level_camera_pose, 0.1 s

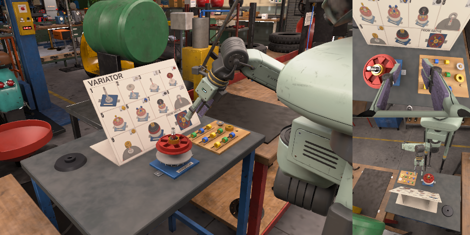R 51 349 816, -41 84 35, 64 0 77, 50. Camera 500, -1 41 91, 100 3 0
R513587454459584535564500577050

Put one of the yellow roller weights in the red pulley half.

R519592465458582538566499575050
